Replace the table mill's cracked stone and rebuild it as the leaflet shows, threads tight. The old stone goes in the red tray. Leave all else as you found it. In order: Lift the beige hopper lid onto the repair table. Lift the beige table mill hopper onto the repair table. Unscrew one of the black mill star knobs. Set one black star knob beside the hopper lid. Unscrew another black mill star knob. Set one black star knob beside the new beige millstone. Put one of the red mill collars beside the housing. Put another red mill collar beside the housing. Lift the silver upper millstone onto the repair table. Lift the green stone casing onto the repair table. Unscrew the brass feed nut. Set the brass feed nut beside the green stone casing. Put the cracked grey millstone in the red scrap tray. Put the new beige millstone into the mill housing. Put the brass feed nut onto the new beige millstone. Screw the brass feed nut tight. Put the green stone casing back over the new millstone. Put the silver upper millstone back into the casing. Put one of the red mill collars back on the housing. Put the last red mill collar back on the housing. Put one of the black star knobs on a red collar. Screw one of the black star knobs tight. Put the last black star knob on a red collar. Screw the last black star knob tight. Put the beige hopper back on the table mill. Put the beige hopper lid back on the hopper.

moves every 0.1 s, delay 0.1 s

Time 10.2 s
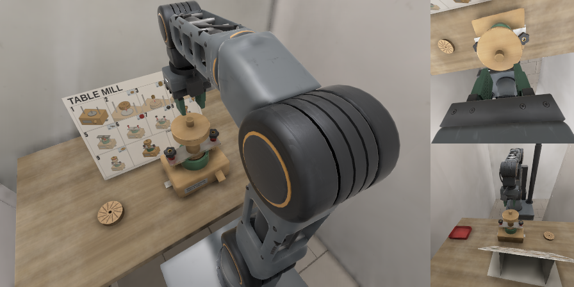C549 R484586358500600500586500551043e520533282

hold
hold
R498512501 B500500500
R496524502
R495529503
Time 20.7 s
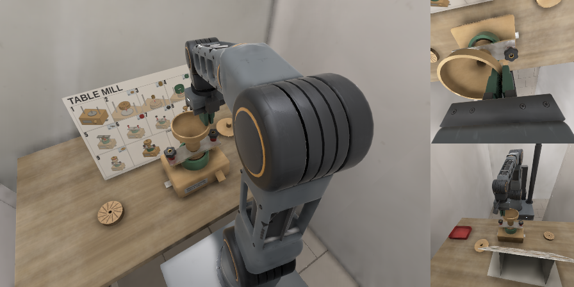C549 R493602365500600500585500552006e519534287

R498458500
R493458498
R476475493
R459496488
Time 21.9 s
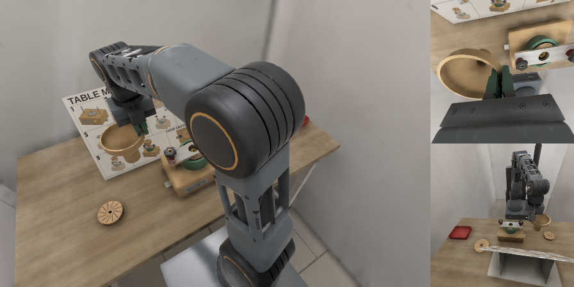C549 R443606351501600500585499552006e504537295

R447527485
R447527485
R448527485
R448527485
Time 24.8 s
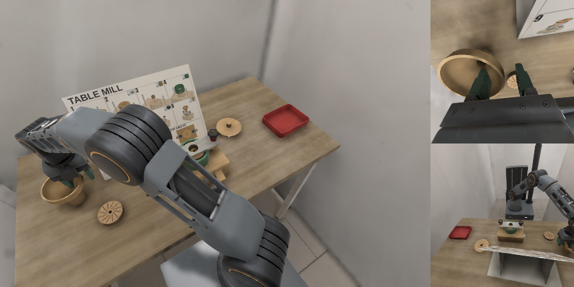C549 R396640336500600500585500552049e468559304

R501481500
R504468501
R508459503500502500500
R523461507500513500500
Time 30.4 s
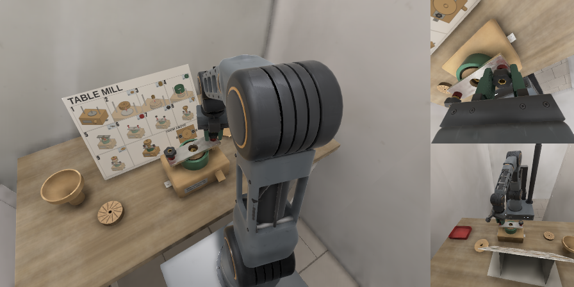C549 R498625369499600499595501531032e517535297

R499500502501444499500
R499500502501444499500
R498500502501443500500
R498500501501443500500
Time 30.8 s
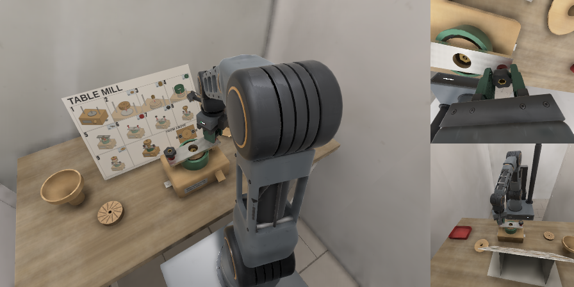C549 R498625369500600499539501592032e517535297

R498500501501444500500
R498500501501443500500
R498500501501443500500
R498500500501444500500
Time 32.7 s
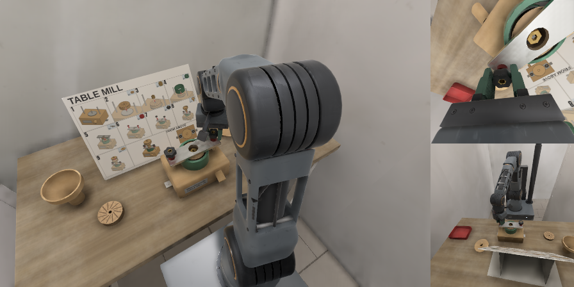C549 R498625369500600499400500507032e517535297

hold
hold
R500500501500509500500
R499500500501532500500
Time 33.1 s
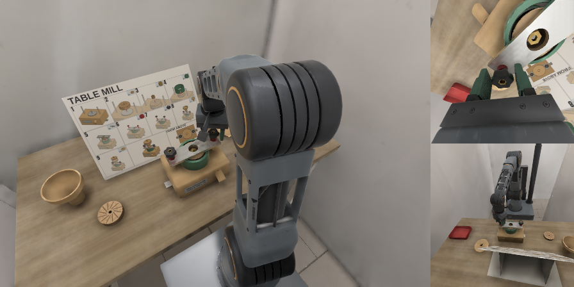C549 R498625369500600499401500512046e517535297

R499500500501550500500
R500500500500556501500
R500500500500557501500
R500500500500558500500
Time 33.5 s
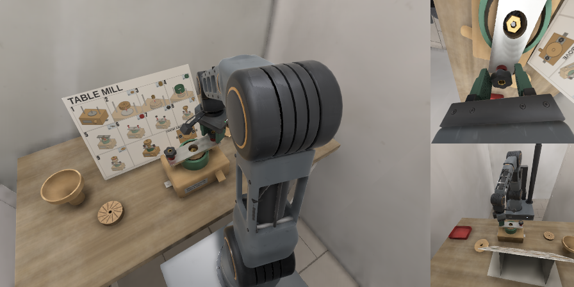C549 R497625369500600500440500580046e517535297

R500500500500557500500
R500500500500557500500
R500500500500558501500
R500500500500558501500
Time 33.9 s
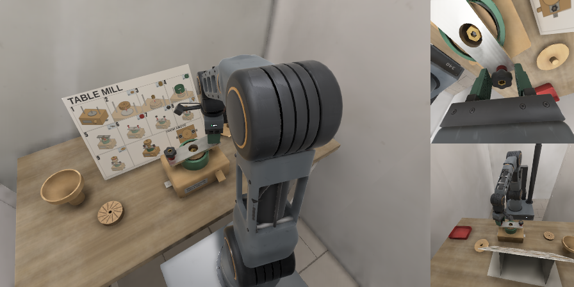C549 R497625369500600500523500597046e517535297

R500500500500557500500
R500500500500557500500
R500500500500557500500
R500499500500558501500
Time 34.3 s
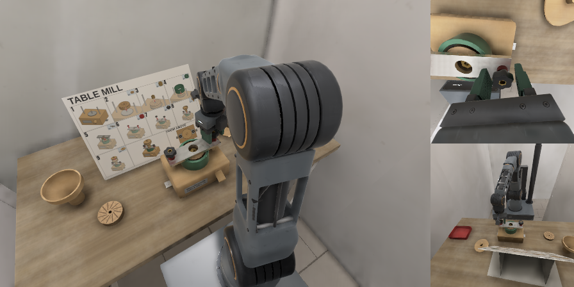C549 R497625369500600500584500555046e517535297

R500500500500558501500
R500500500500557500500
R500500500500557500500
R500500500500557501500
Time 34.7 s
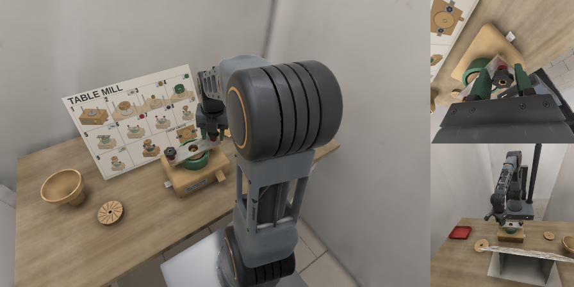C549 R497625369500600500596500471046e517535297

R500500500500558501500
R500500500500558500500
R500500500500557500500
R500500500500557500500
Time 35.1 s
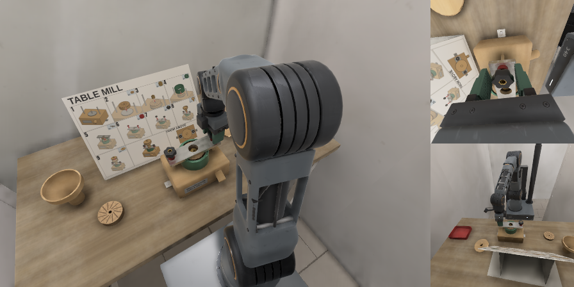C549 R497625369500600500539500408046e517535297

R500500500500558500500
R500500500500557500500
R500500500500548501500
R500500500501526500500
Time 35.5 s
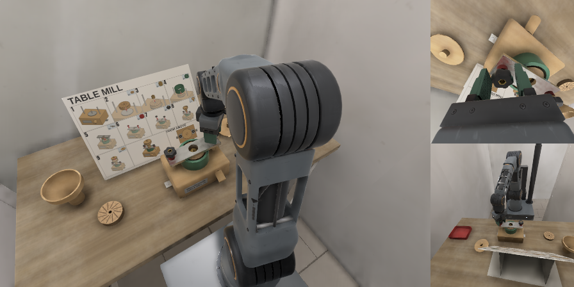C549 R497625369500600500449500414046e517535297

hold
R500499500500501500500
hold
R500500500
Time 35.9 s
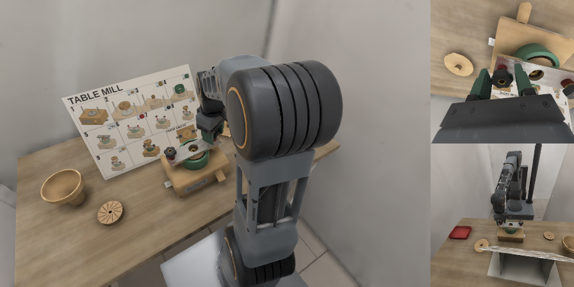C549 R498625369500600500443500418046e517535297

R500500500500499500460
R500500500500499500460
R500500500500500500460
hold
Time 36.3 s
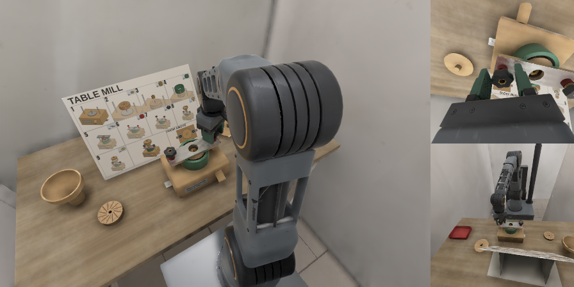C549 R498625369500600500444500417046e517535297

hold
R500500500500500500463
hold
hold
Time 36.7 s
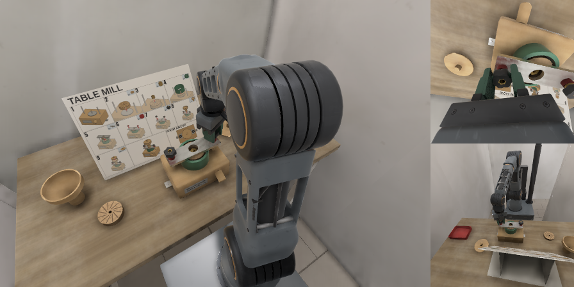C549 R497625369500600500444500417032e517535297

R500500500500491500500
R500500500500469500500
R500500500500450500500
R500500500500444500500
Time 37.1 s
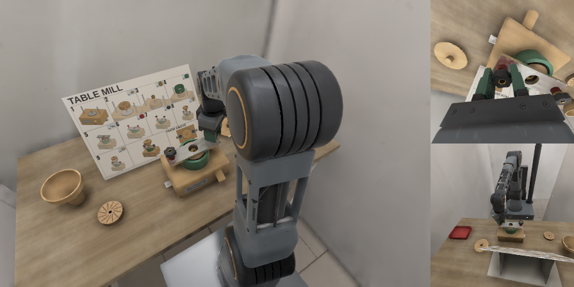C549 R497625369500600500494500400032e517535297

R500500500500443499500
R500500500500442499500
R500500501500442499500
R500500501500443499500
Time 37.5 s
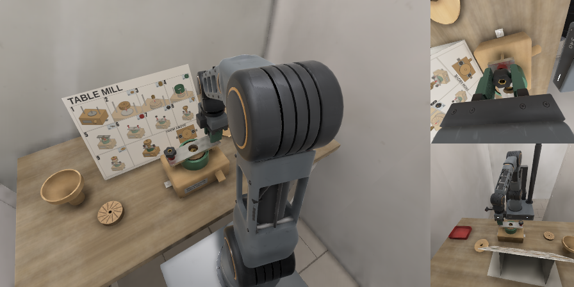C549 R497625369499600500565500424032e517535297

R500500501500443499500
R500500501500442499500
R500500501501443499500
R500500501501443499500
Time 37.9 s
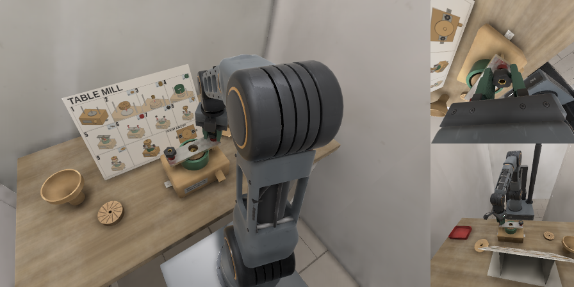C549 R498625369499600500600501500032e517535297

R499500501501442499500
R499500501501442499500
R499500501501442499500
R499500501501442499500
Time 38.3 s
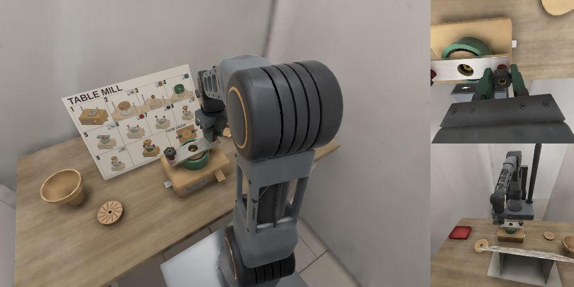C549 R498625369500600499564501577032e517535297

R499500501501443499500
R499500501501443500500
R499500501501443500500
R499500501501442500500
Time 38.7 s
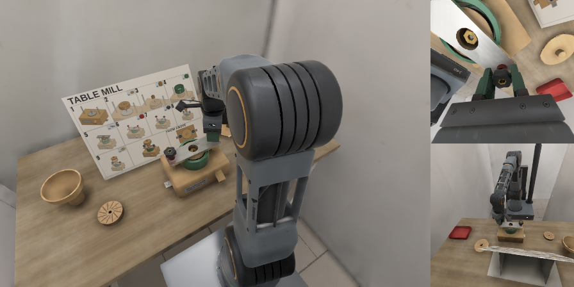C549 R498625369500600499483501599032e517535297

R499500501501442500500
R498500500501442500500
R499500500501443500500
R499500500501443500500
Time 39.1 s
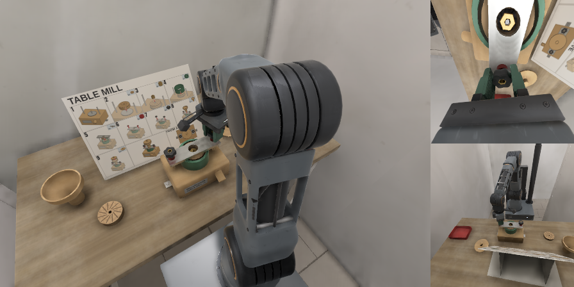C549 R498625369500600499413501550032e517535297

R499500500501452500500
R499500500501473500500
hold
hold
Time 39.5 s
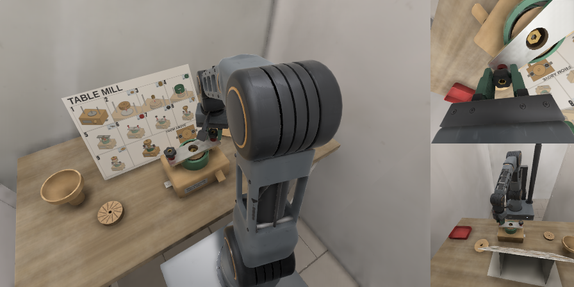C549 R498625369500600499400500507032e517535297

R499500500501500500514
hold
hold
hold
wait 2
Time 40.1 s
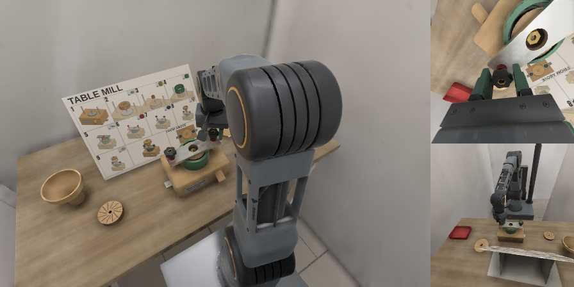C549 R497625369500600500400500506046e517535297

R500500500500502500500
R500500500500520500500
R500500500500543501500
R500500500500555501500
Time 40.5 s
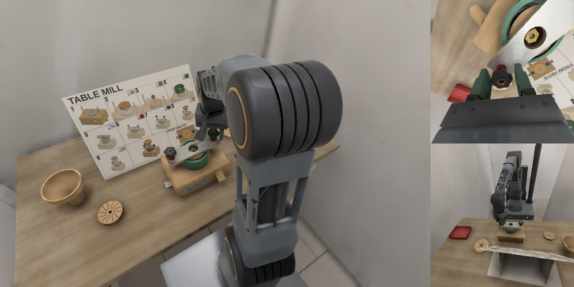C549 R497625369500600500404500528046e517535297

R500500500500557500500
R500500500500557500500
R500500500500557500500
R501500500500557500500
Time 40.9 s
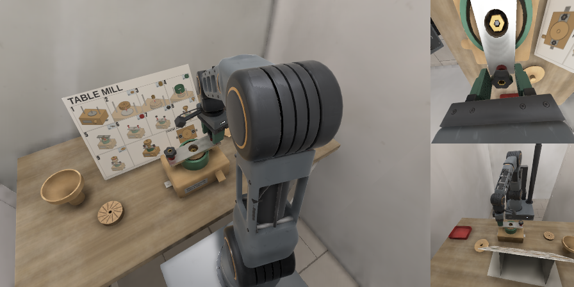C549 R497625369500600500469500595046e517535297

R500500500500558500500
R500500500500558501500
R500500500500557501500
R500500500500557500500
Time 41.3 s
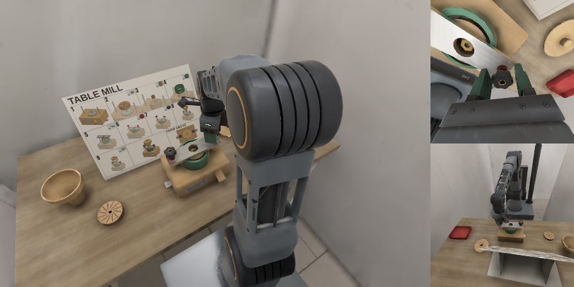C549 R497625369500600500544500590046e517535297

R500500500500558500500
R500500500500557500500
R500500500500557501500
R500500500500557501500
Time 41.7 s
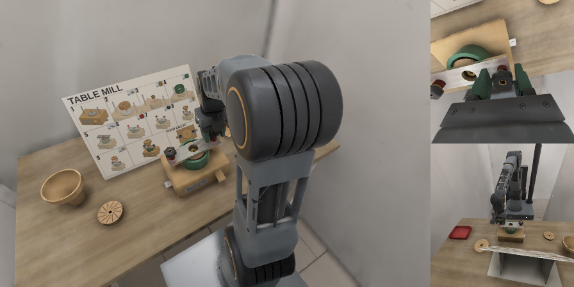C549 R497625369500600500599500514046e517535297

R500500500500557500500
R500500500500557500500
R500500500500557500500
R500500500500558500500
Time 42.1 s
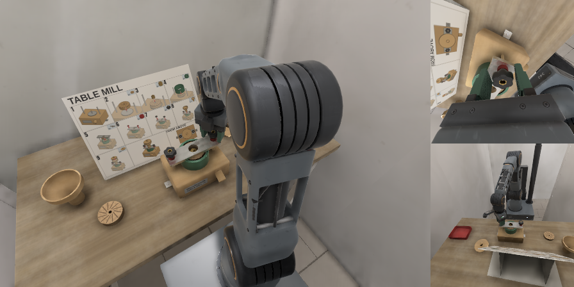C549 R497625369500600500581500442046e517535297

R500500500500558501500
R500500500500557501500
R500499500500557500500
R500500500500557500500
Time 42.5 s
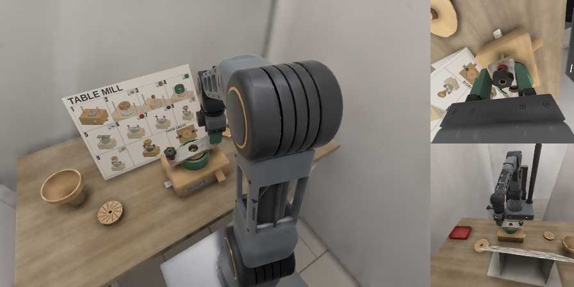C549 R497625369500600500508500400046e517535297

R500500500500556500500
R500500500500538500500
R500500500500515500500
hold
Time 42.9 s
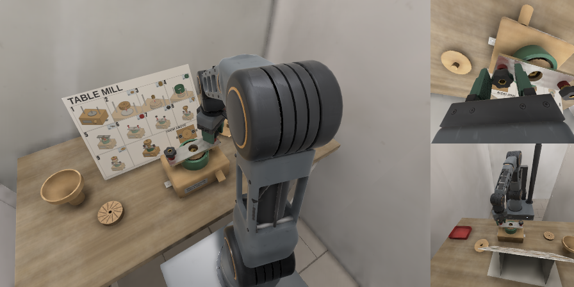C549 R497625369500600500444500417046e517535297

hold
R500500500500499500460
R500500500500499500460
R500500500500500500460
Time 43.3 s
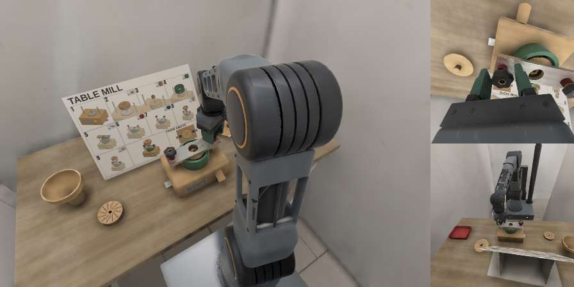C549 R498625369500600500444500417046e517535297

hold
R500500500500500500460
hold
hold
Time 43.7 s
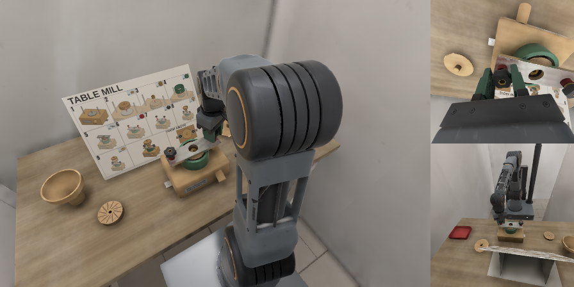C549 R498625369500600500444500417032e517535297

hold
R500500500500491500500
R500500500500469500500
R500500500500450500500
R500500500500443500500
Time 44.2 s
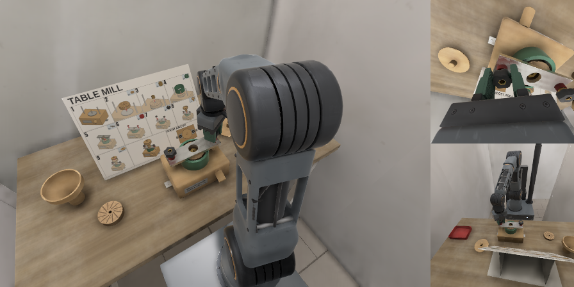C549 R498625369500600500472500404032e517535297

R500499500500442500500
R500499501500443500500
R500500501500443500500
R500500501501443500500
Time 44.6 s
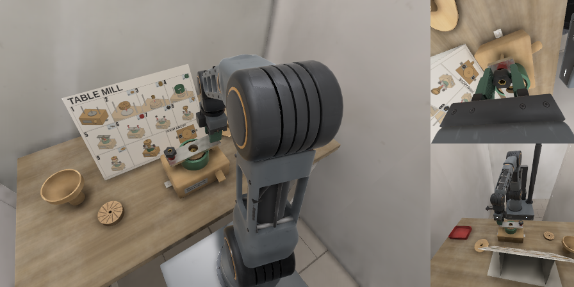C549 R498625369500600500556500417032e517535297

R500500501501443500500
R500500501501442500500
R500500501501442500500
R499500501501442500500
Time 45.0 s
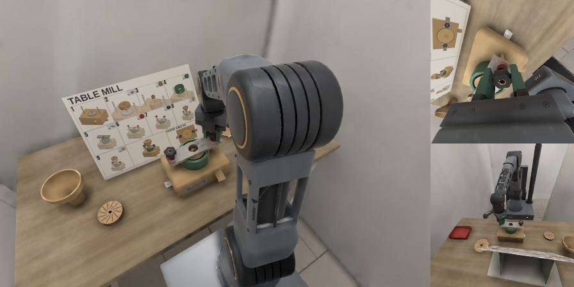C549 R498625369500600500599500489032e517535297

R499500501501442500500
R499500501501443500500
R499500501501443500500
R499500501501442500500
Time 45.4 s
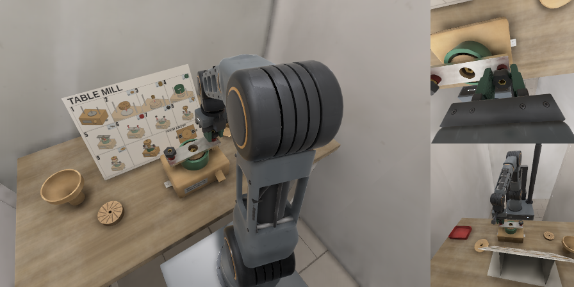C549 R498625369500600499572501569032e517535297

R499500501501442500500
R499500501501443500500
R499500501501443500500
R499499501501443500500
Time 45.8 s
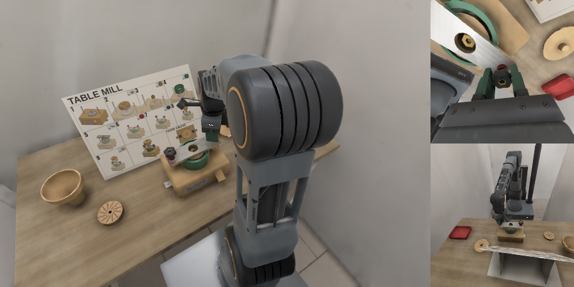C549 R498625369500600499483501598032e517535297

R499499501501442500500
R499499500501442500500
R499500500501443500500
R499500500501443500500
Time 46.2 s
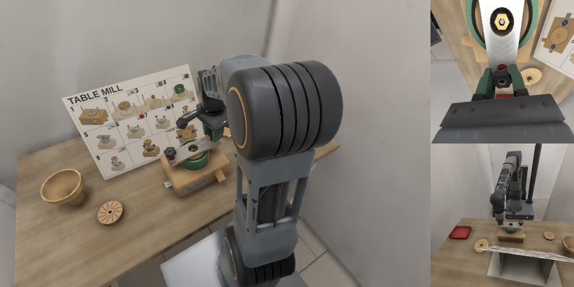C549 R498625369500600499419500559032e517535297

R499500500500451500500
R499500500500473500500
hold
hold
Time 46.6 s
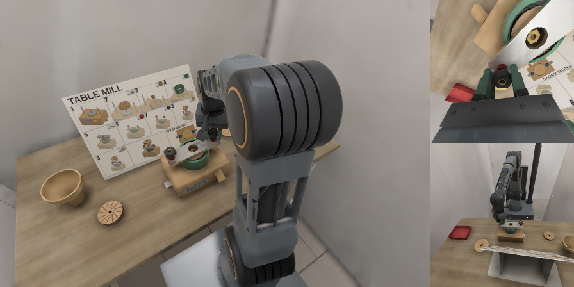C549 R498625369500600500400500507032e517535297

R499500500501500500514
hold
hold
R500500500500501500500
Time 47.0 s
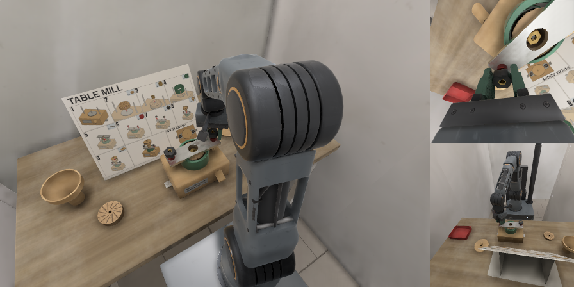C549 R497625369500600500400500506041e517535297

R501500500500502500500
R500500500500520500500
R500500500500543500500
R500500500500554500500
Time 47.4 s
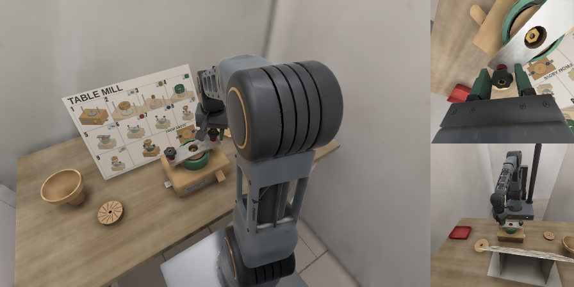C549 R497625369500600500404500528046e517535297

R500500500500557500500
R500500500500558501500
R500500500500557501500
R500500500500557500500
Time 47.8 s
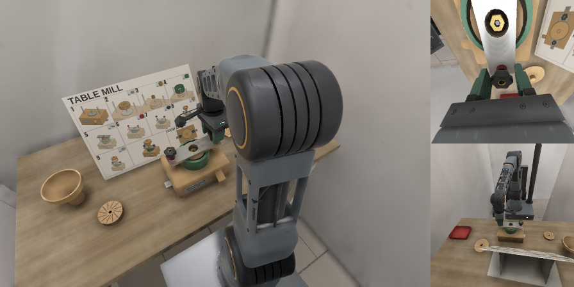C549 R497625369500600500469500595046e517535297

R500500500500557500500
R500500500500558500500
R500499500500558500500
R500499500500557500500
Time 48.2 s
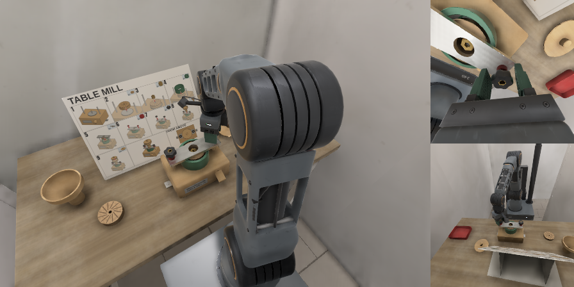C549 R497625369500600500544500590046e517535297

R500500500500557501500
R500500500500558501500
R500500500500557500500
R500500500500557500500
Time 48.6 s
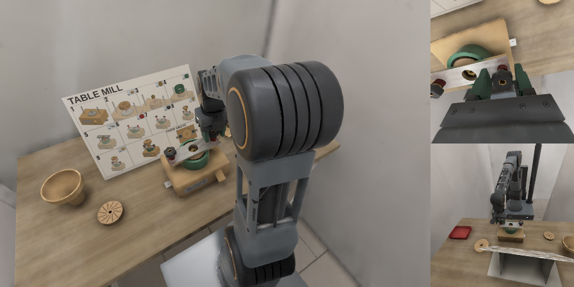C549 R497625369500600500597500524046e517535296

R500500500500557500500
R500500500500558500500
R500500500500557501500
R500500500500557501500
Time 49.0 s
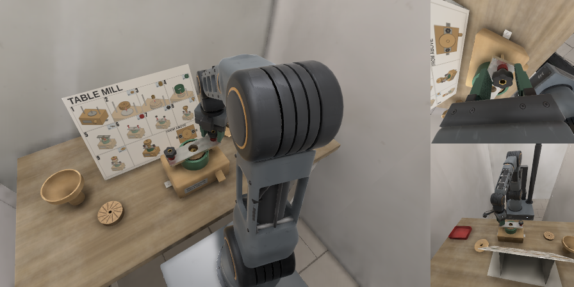C549 R497625369500600500581500441046e517535297

R500500500500557500500
R500500500500557500500
R500500500500558500500
R500500500500558500500
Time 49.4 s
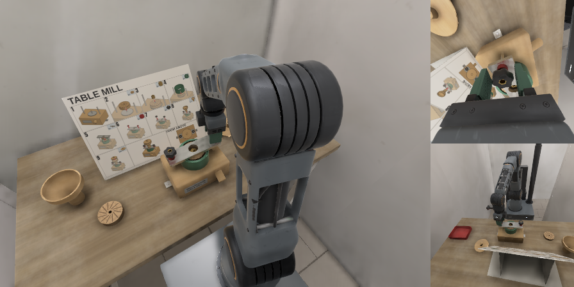C549 R498625369500600500507500400046e517535297

R500500500501555500500
R500500500501538500500
R500500500500515500500
hold
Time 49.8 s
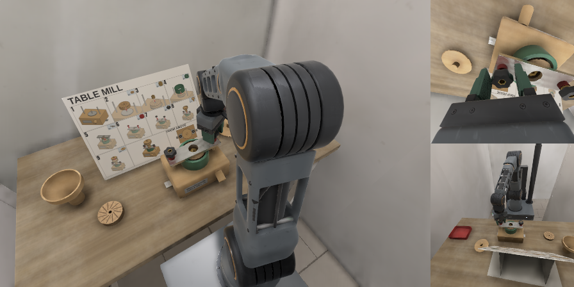C549 R497625369500600500444500417046e517535297

hold
R500500500500499500460
R500500500500500500460
R500500500500500500460
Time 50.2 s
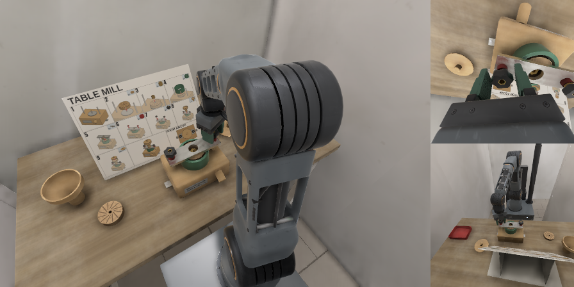C549 R497625369500600500444500417045e517535297

R500499500500500500460
hold
hold
R500500500500498500500
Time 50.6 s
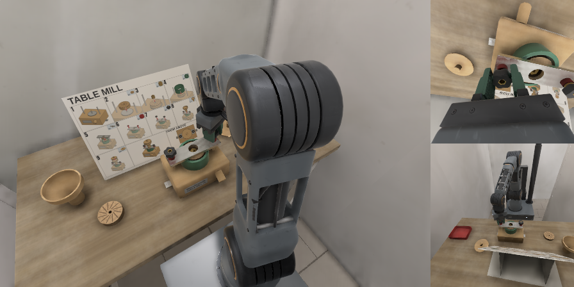C549 R497625369500600500444500417032e517535297

R500499500500480500500
R500499500500458500500
R500499500500446500500
R500499500500443500500
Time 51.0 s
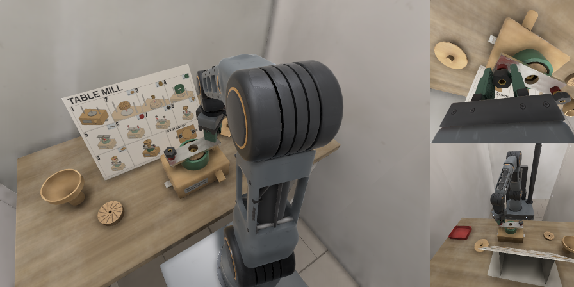C549 R497625369500600500483500401032e517535296

R500499500500443500500
R500499501500443500500
R500499501500442499500
R500499501500442499500
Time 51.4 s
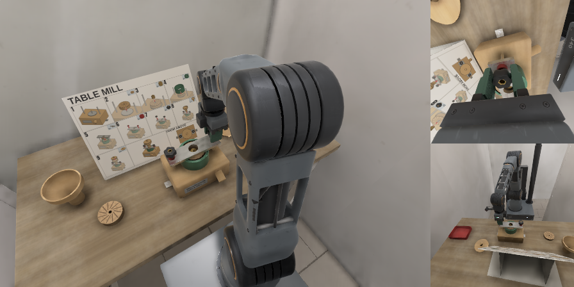C549 R497625369500600500573500431032e517535297

R500499501500443499500
R500499501500443499500
R500499501500443499500
R499499501500442499500
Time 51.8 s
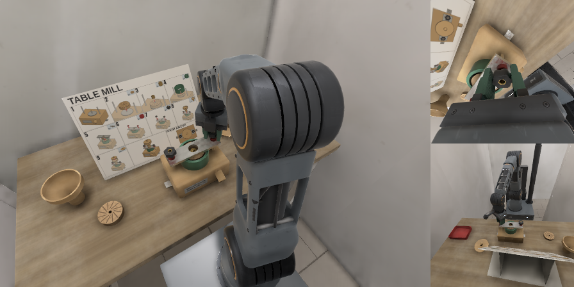C549 R498625369500600500600500500032e517535296

R499499501500442499500
R499499501501442499500
R499499501501443500500
R499499501501443499500
